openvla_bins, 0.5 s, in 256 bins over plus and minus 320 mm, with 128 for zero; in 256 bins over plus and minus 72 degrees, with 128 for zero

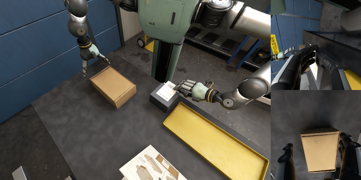R -226 -128 699, 5 56 83, 70 -61 37, 126, tips 0 -76 145, 23 74 147, 0 74 147, -23 74 146. L 236 -12 661, -63 -24 74, 37 75 55, 0, tips 0 8 145, 23 -3 146, 0 -8 147, -23 -8 146. Base. Camera 632, -5 -57 -82

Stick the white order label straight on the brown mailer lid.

128 128 128 128 128 128 255 128 128 128 128 128 128 128 128 128 128 128 128 128 125 123 128 128 128 0 128 127 128 128 129 128 128 128 128 128 129 128 128 128 128
